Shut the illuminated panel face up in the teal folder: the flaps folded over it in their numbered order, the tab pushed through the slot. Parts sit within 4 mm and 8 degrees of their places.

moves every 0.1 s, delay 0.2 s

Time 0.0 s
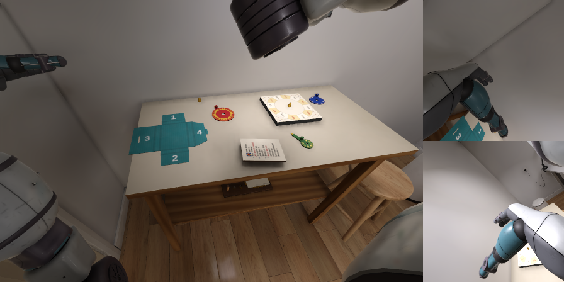C545 R542518381491516598600500509119t521486652i530630654m506630655e610455307 L403541355563510577577477440119t521513652i530370654m506370654e434630259 E469545

hold
R500498500e496493497 L500498500
R500493500e489480490 L500492500e497494498
R500485499e484467484 L500485499e494487497
R500478498e483461482 L500478498e493481496
R500473498e484458480 L500473499e494476497
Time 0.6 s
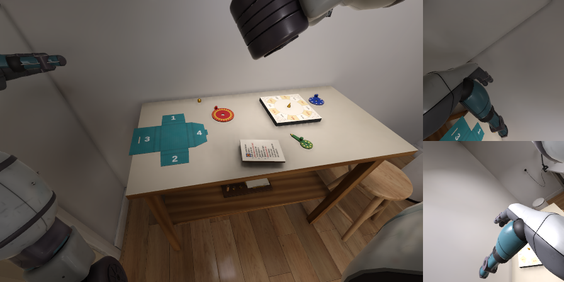C545 R542517381491515598600499509119t521486652i530630654m506630655e606450304 L403540356563510577577478440119t521513652i530370654m506370654e432630259 E469545

R500471499500500500500e485458480 L501470500e494474499
R500472500e486462482 L500472500e495475499
R500475500e489467487 L500475500e497477498
R500477500e493471491 L499477500501500500500e498478497
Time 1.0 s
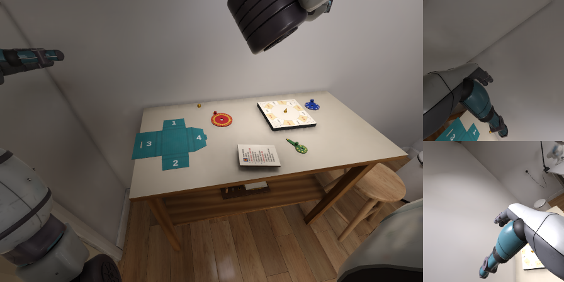C545 R541515383491515599600499509119t521486652i530630654m506630655e599443299 L402538357563510577577478440119t521513652i530370654m506370654e429629261 E469545

R500479500e496475495 L500479500e499479496
R500478500500500501500e499478497 L500479500e499478496
R500478500e500478498 L500478500e499477497
R500477500e500478498 L500476500e499476498
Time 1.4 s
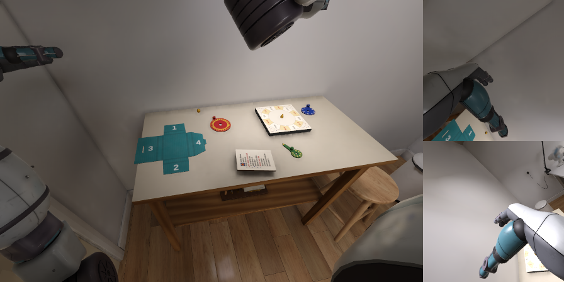C545 R540515384491515599600500509119t521486652i530630654m506630655e596442298 L401538359563509577577478440119t521513652i530370654m506370654e427629261 E469545

R500478500e500478499 L500478500e499476497
R500477499e500478500 L500478500e499476496
R500478500e500478501 L500478500e500476495
R500478500e500478501 L501478500e500475494
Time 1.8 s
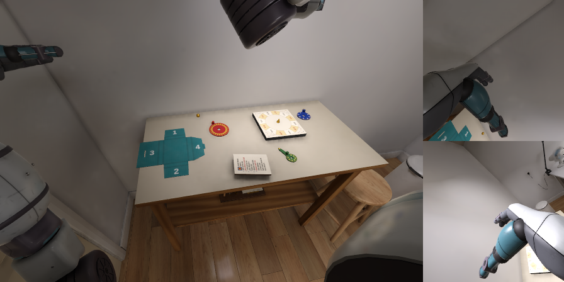C545 R538515387491515599600500509119t521486652i530630654m506630655e595443299 L399538361563509577577478440119t521513652i530370654m506370654e425629262 E469545

R500480501e499478502 L500481500e500476492
R500484501e497479505 L500485501499500500500e502478490
R499491501499500499500e495484508 L499493501e503484489
R499499502e496492507 L499501501e501493491
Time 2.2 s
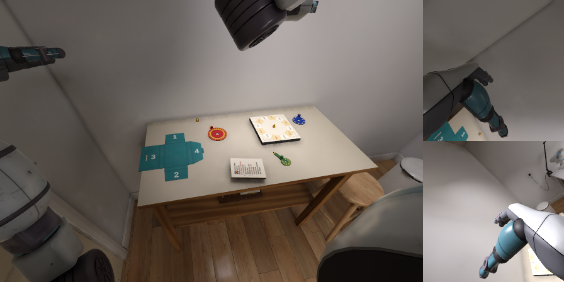C545 R536518390491515599600500509119t521486652i530630654m506630655e592445304 L397541365563509577577478440119t521513652i530370654m506370654e423630263 E469545

R499503502
hold
hold
hold
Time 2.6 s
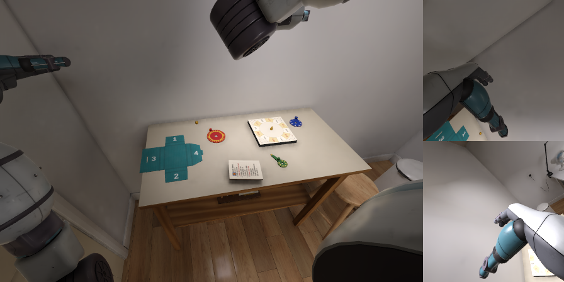C545 R535521392491516598600499509119t521486652i530630654m506630655e590446307 L396545366563510577577477440119t521513652i530370654m506370654e423632261 E469545

hold
Rm500499500
Ri497500500m500482500
Ri494500500m500450485
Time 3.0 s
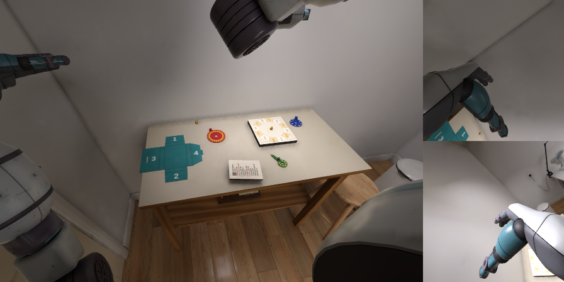C545 R535521392491516598600499509119t521486652i530630654m506630655e590446307 L396544366563510577577478440119t521513652i530370654m506370654e423632262 E469545

Ri493500499m502433457
Ri494500499m503445442
Rm503473454
Rm501493478
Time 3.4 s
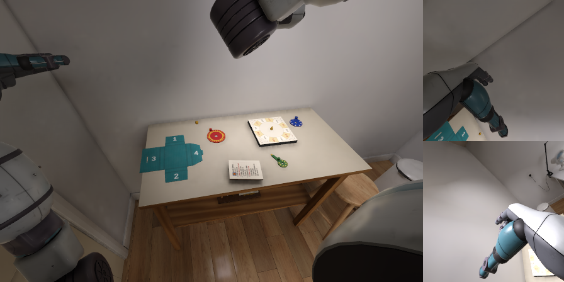C545 R535521392491516598600499509089t521486652i523629653m507562616e590446307 L396544366563510577577478440119t521513652i530370654m506370654e423632262 E469545

Rm500499493
hold
hold
hold
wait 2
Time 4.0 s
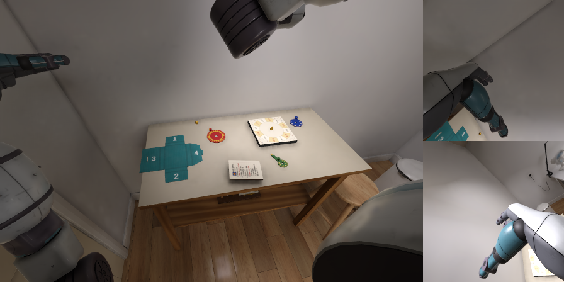C545 R535521392491516598600499509085t521486652i521629653m508555593e590446307 L396544366563510577577478440119t521513652i530370654m506370654e423632262 E469545

hold
B500498497
B500493487
R501500500 B500486471
B500478454
B499471441
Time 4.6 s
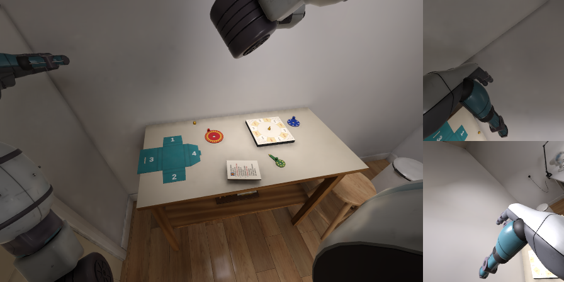C545 R535520392492515598600499509085t521486652i521629653m508555593e592446307 L396544366563509577577477440119t521513652i530370654m506370654e424632262 E469545

L506499503 B499466434
B499465432
B499467435
B499471442
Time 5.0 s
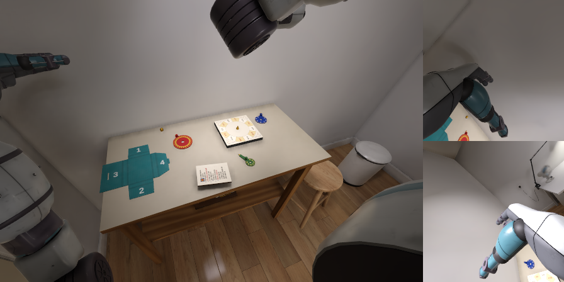C545 R535521392491516598600500509085t521486652i521629653m508555593e590446306 L397544366563510577577478440119t521513652i530370654m506370654e423632261 E469545

B499477454
B500485469
B500494486
hold
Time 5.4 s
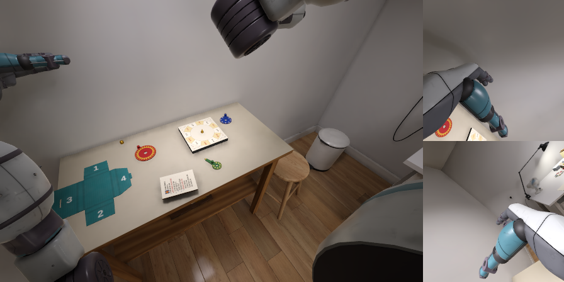C545 R535521392491516598600500509085t521486652i521629653m508555593e590446306 L396544367563510577577478440119t521513652i530370654m506370654e422632261 E469545

hold
hold
hold
hold
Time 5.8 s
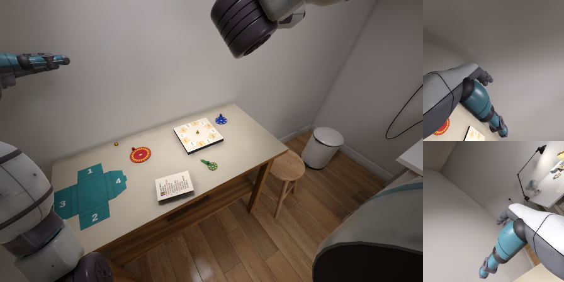C545 R535521392491516598600499509085t521486652i521629653m508555593e591446307 L396544366563509577577478440119t521513652i530370654m506370654e424632262 E469545

hold
hold
hold
hold
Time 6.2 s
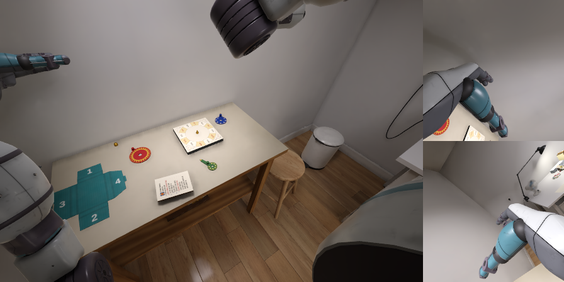C545 R535521392491516598600500509085t521486652i521629653m508555593e590446307 L396544366563510577577478440119t521513652i530370654m506370654e423632262 E469545

hold
E514501
E541504
E577507
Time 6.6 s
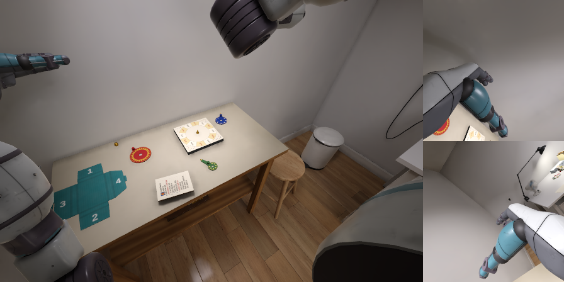C545 R536521392492516598600500508085t521486652i521629653m508555593e591446306 L397544367563510577576478440119t521513652i530370654m506370654e423632262 E470545

E608510
E625511
E623511
E603509
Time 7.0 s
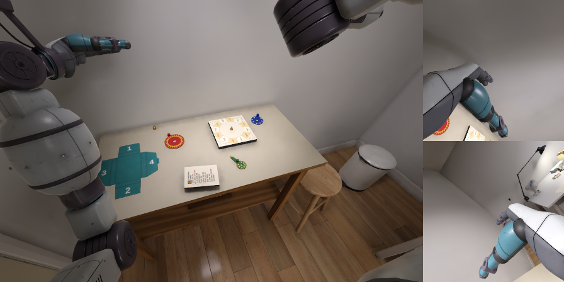C547 R590520369527516595596499473085t521486652i521629653m508555593e611445269 L452544394586510549550478417119t521513652i530370654m506370654e439631287 E490547

E568506
hold
hold
hold
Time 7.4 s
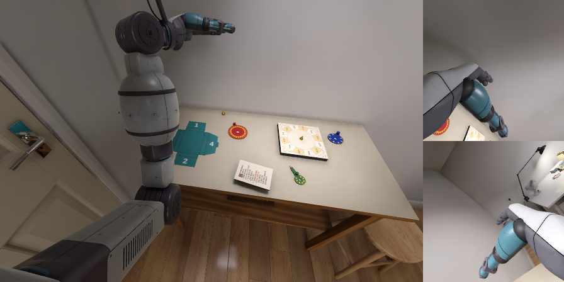C549 R632520329558516580581499441085t521486652i521629653m508555593e617445228 L511543401598510517518478404119t521513652i530370654m506370654e462631305 E511549

hold
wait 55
R501500500
R502501500502500501500
R504502499504501503500
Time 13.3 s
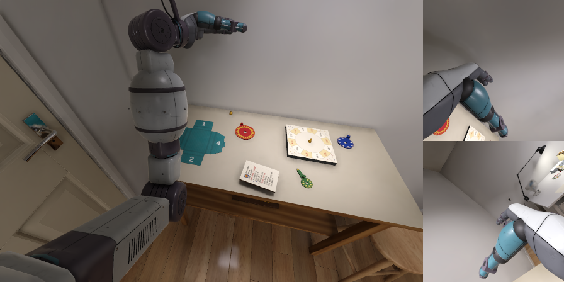C549 R634520327560516579580499440085t521486652i521629653m508555593e617445226 L513543401598510515517478404119t521513652i530370654m506370654e463631305 E511549

R506503498506501504500e507504495
R509504498508501506500e508505493
R511505497511501507500e511507492
R513505497513502509500e514509490
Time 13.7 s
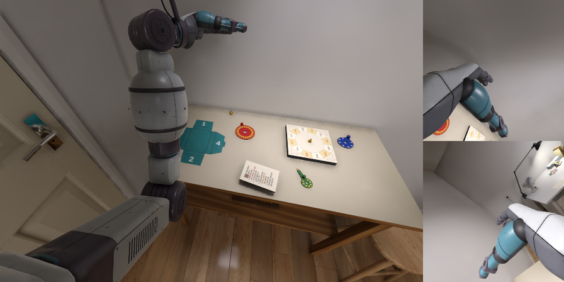C549 R636521326560513579579508439085t521486652i521629653m508555593e620446225 L513543401598510515517478404119t521513652i530370654m506370654e463631305 E511549

R515508496515503511500e516511489
R518510496516503512500e518514487
R519512495518504513500e520516486
R520513494520505514500e521518485
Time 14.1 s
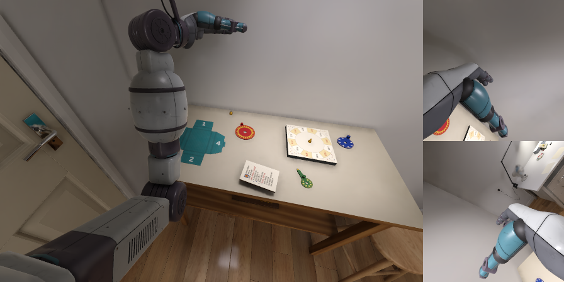C549 R642523325561505579574532440085t521486652i521629653m508555593e626451221 L513543401598510515517478404119t521513652i530370654m506370654e463631305 E511549

R521516493523506516500e523520484
R522519493524507517500e524523483
R522522492525508519500e525525482
R521525492525509520500e525528481
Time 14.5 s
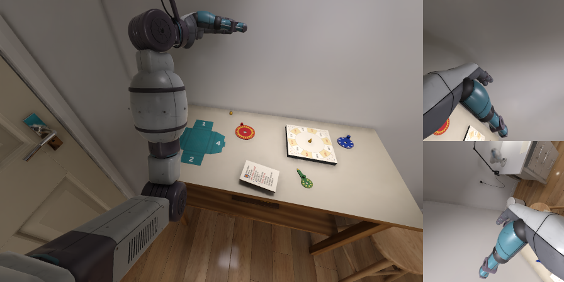C549 R650529322567495574559563450085t521486652i521629653m508555593e635459215 L513543401598510515517478404119t521513652i530370654m506370654e463631306 E511549

R521527492527510521500e525530481
R520532493528511522500e525533482
R518535494528512523500e525535481
R515538495528513524500e524538482
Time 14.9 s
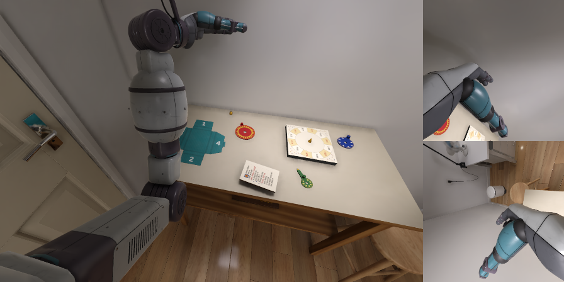C549 R659540319579491561531591473085t521486652i521629653m508555593e645471208 L513543401598510515517478404119t521513652i530370654m506370654e463631306 E511549

R512541496528514525500e524541482
R509543497528515526500e523543482
R506545498528516527500e521544483
R502547500527517528500e519545485
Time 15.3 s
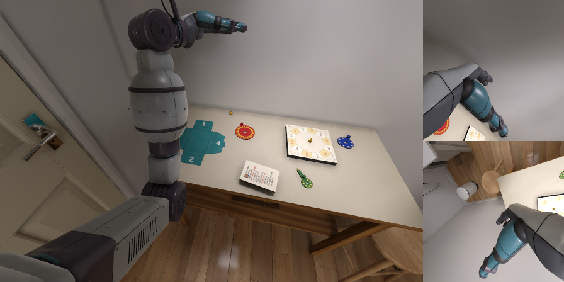C549 R665556316591500541495599509085t521486652i521629653m508555593e655487201 L513543401598510515517478404119t521513652i530370654m506370654e463631306 E511549

R498547503526517529500e517547486
R493548506525517529500e515548488
R488547508524518530500e513549490
R484547510523518530500e511549492
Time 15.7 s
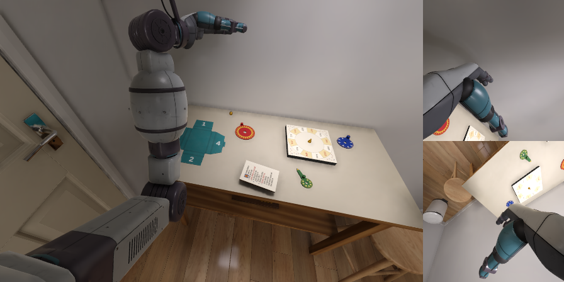C549 R664576317594526523466581548085t521486652i521629653m508555593e662505196 L513543401598510515517478404119t521513652i530370654m506370654e463631305 E511549

R481543512522518530500e509549493
R478542514520518530500e508548494
R476538516519518530500e505546498
R474535518517517530500e503543498
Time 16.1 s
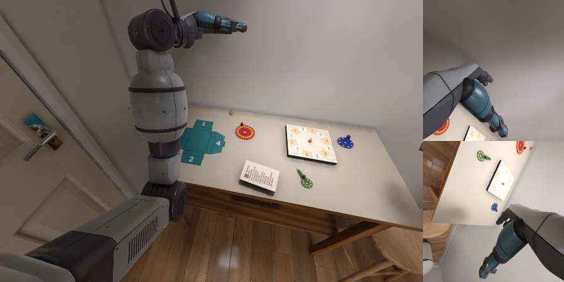C549 R656595321581558512457545578085t521486652i521629653m508555593e666526194 L513543401598510515517478404119t521513652i530370654m506370654e463631305 E511549

R472532519516516530500e502540501
R471526520515516529500e500537501
R472522520513515527500e499536503
R473520519512514526500
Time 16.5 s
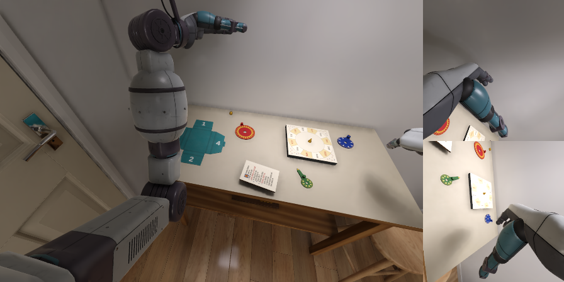C549 R644609328553584511467509594085t521486652i521629653m508555593e667544193 L513543401598510515517478404119t521513652i530370654m506370654e463630305 E511549

R474515520511513525500
R474514518509512524500e497529505
R476510518508511522500e497527505
R479508517507509520500e497523505
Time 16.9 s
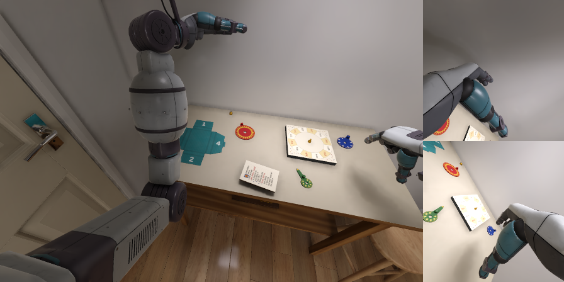C549 R632616336523596516487487598085t521486652i521629653m508555593e666558196 L514543401598510515517478404119t521513652i530370654m506370654e463631305 E511549

R481505516507508518500e496522504
R483505513506507516500e496519504
R484503512505507514500e497515504
R487503510503505512500
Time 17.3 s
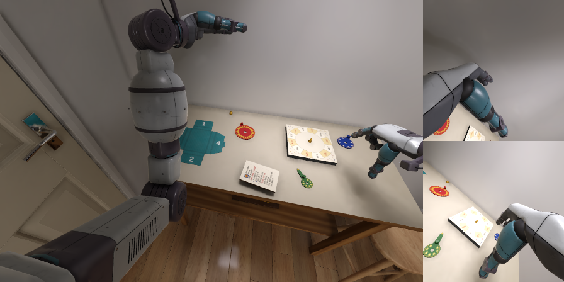C549 R623618343501597523504477597085t521486652i521629653m508555593e664567197 L513543401598510515517478404119t521513652i530370654m506370654e463631306 E511549

R490501509503504510500
R493501506502503507500
R495501504502502505500e499504501
R497500502501501503500
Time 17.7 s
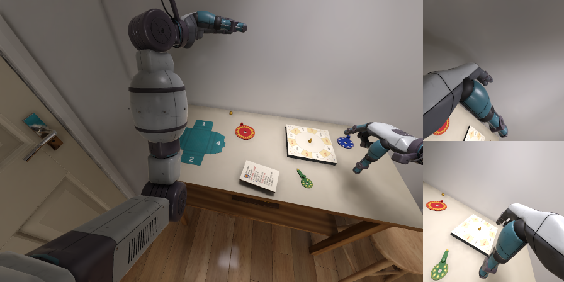C549 R618619346488596527513475596085t521486652i521629653m508555593e663572199 L513543401598510515517478404119t521513652i530370654m506370654e463631305 E511549

hold
hold
hold
hold
hold
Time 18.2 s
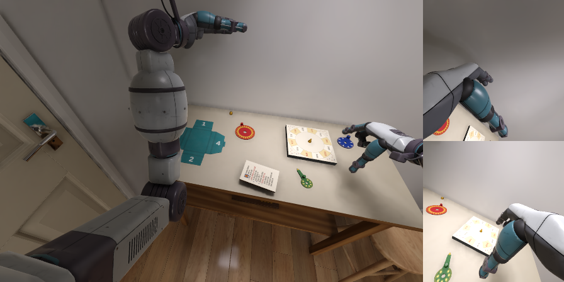C549 R617619347486595527515475596085t521486652i521629653m508555593e663572199 L513543401598510515517478404119t521513652i530370654m506370654e463631305 E511549

hold
Rt500503501i500490502 L501503498500501502500e491502500
Rt500506501i500487502 L503508495501502504500e481504500
Rt500509501i500485501 L504514492502503506500e468506499
Rt500510500i500488500 L505519489502503508500e457506498
Rt500510500i500489500 L507524484503505511500e444504499
Rt500511500i500490497 L510530481504506514500e438500500
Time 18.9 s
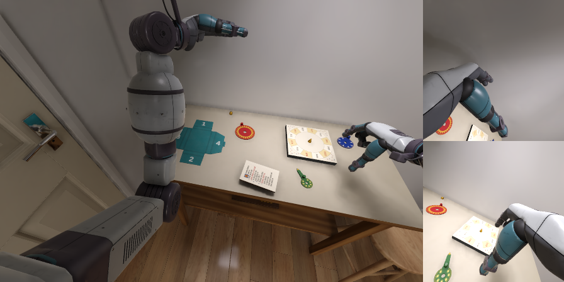C549 R617619347486595527515475596070t522494653i521614654m508555593e663572199 L515547398598515513515480403119t521513652i530370654m506370654e452632305 E511549

Rt499511500i500491495 L511536479504507516500e449500498
Rt500511500i501494494 L512535478504508517500
Rt500510495i501496493 L513535477504508517500
Rt501509492i500499498 L514535477504508517500
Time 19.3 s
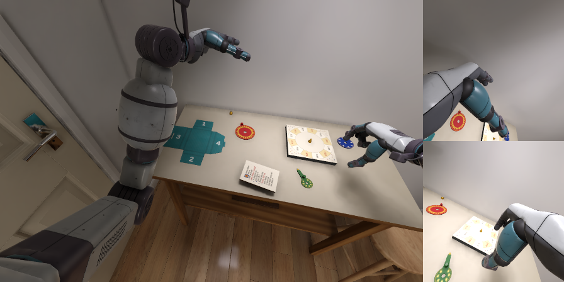C549 R617619347486595528515475596051t521507653i521601651m508555593e664572199 L519560391594534506511488401119t521514652i530370654m506370654e433633304 E511549

Rt501508500i501493498m500500498 L513537477504507517500
Rt500497504i500500499m500499500 L513536477504508517500
Rt499497502 L513536477504508517500
Rt500501492m500500501 L513535477504508517500
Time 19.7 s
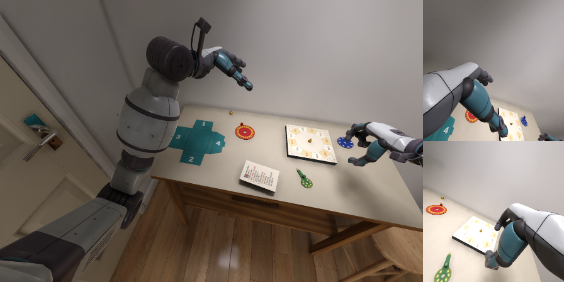C549 R617619347486595527515475596037t522518649i522596646m508555592e663572199 L524575381584555500503495400119t521513652i530370654m506370654e426634302 E511549

Rt500513493i501492499m500500498 L514536477504507517500
Rt500501496i500500499m500501500 L514536477504507517500
Rt500499498i500502500 L514536477504508517500
Rt500495498 L514536477504508517500
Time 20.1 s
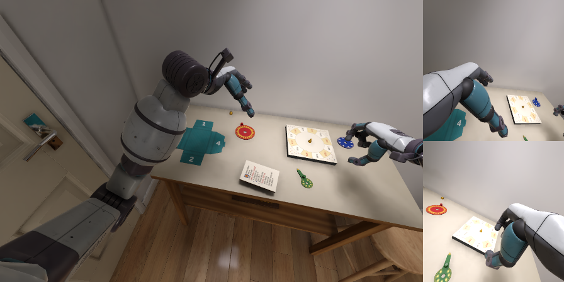C549 R617619347486595527515475596032t522522645i523594645m508554592e663572199 L529591372568573496493500400119t521513652i530370654m506370654e422633301 E511549

Rm500500501 L515536477504508516500
Rt500499499 L515537476504507516500
L515536476504507517500
L515536476504507517500
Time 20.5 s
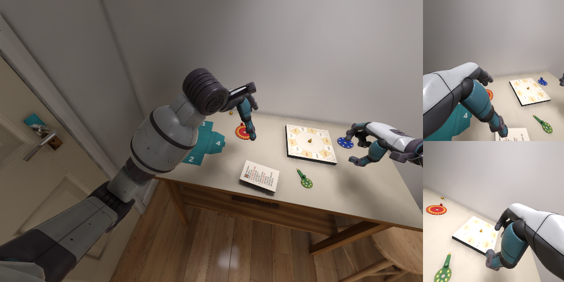C549 R617619347486595527515475596038t522518644i522598645m508555593e663572199 L534606362549587494483503402119t521513652i530370654m506370654e421633301 E511549

L515536476504508517500
L515538476504508517500e507498504
L514537477504507516500e508498505
L513535478504506515500
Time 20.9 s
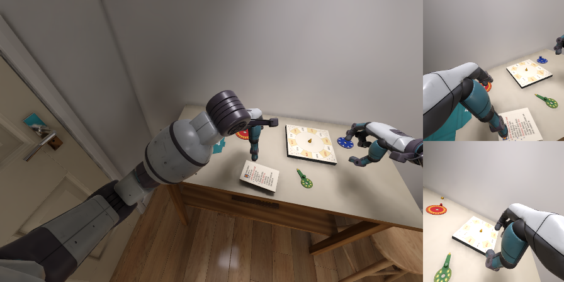C549 R617619347486595527515475596038t522518643i522598645m508555593e663572199 L539621353527596496472504404119t521514652i530370654m506370654e424632303 E511549

L511530481503506513500
L510523484503505511500
L507517489502504508500
L505512492501502505500
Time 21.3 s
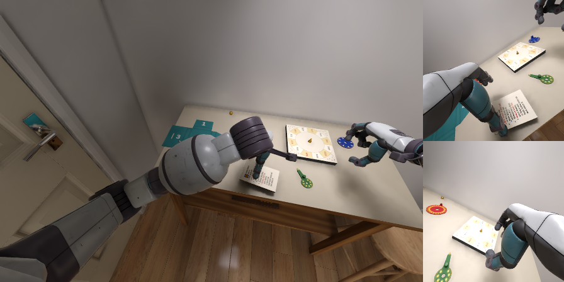C549 R617619347486595527515475596038t522518643i522598645m508555593e663572199 L543635345507600500463502407119t521514652i530370654m506370654e428632304 E511549

L502506496500501502500
hold
hold
L500500500500500500500
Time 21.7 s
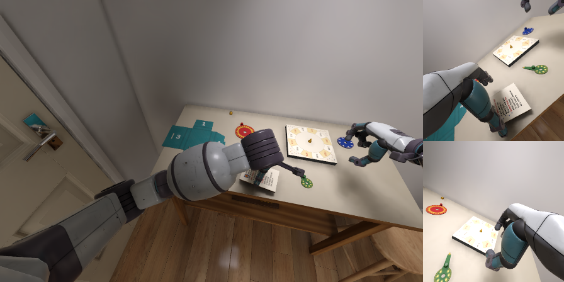C549 R617619347486595527515475596038t522518643i522598645m508555593e663572199 L544639342501600501461501408119t521514652i530370654m506370654e430633304 E511549

hold
Le503503496
Le509512485
L500500500e515520476
Le519523471
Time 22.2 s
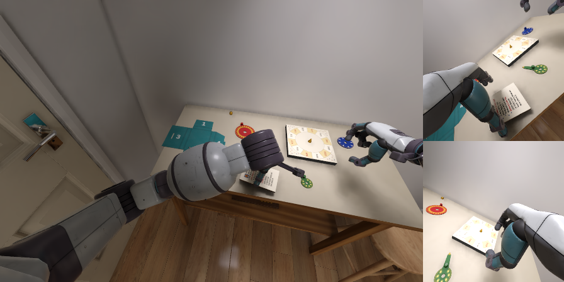C549 R617619347486595527515475596038t522518643i522598645m508555593e663572199 L545639342501600501461501408119t521514652i530370654m506370654e431635302 E511549

L501499500e520522471
Le519518473
hold
hold
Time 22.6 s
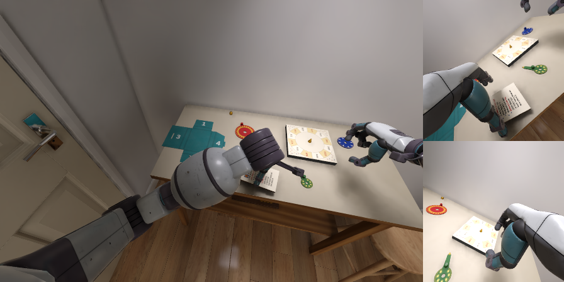C549 R617619347486595527515475596038t522518643i522598645m508555593e663572199 L545639342501600501461501408119t521514652i530370654m506370654e439643290 E511549

hold
L500504501t500498501i500502501m500503500
L500509501t500496501i500505501m500505500e493498503
L501516501i500504501m500505500e491499501
